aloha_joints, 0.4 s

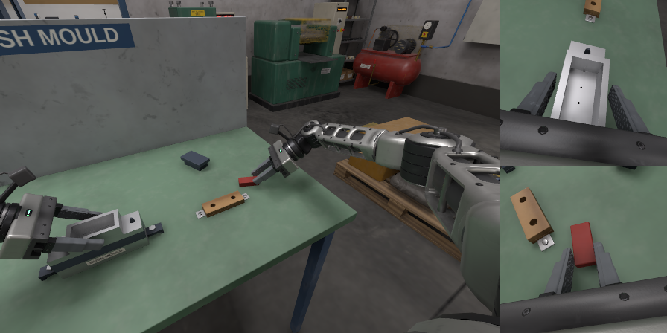R joints 69 56 -84 56 -40 63 -88, 559 -325 905, 29 72 -63, 93 -38 0, 28. L joints 46 24 -30 77 -94 87 -61, 522 84 954, -1 -77 -64, -100 1 0, 70. Torso joints 428. Base. Camera 116 -44 1317, 70 -41 -58, -50 -86 0
[0.811, 0.425, -0.523, 1.345, -1.637, 1.518, -1.071, 0.64, 1.202, 0.971, -1.461, 0.984, -0.701, 1.096, -1.542, 0.25, 0.428, 0.000, 0.000, 0.000]

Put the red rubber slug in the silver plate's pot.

[0.819, 0.432, -0.518, 1.348, -1.630, 1.527, -1.067, 0.64, 1.213, 0.977, -1.462, 0.999, -0.708, 1.094, -1.525, 0.22, 0.428, 0.000, 0.000, 0.000]
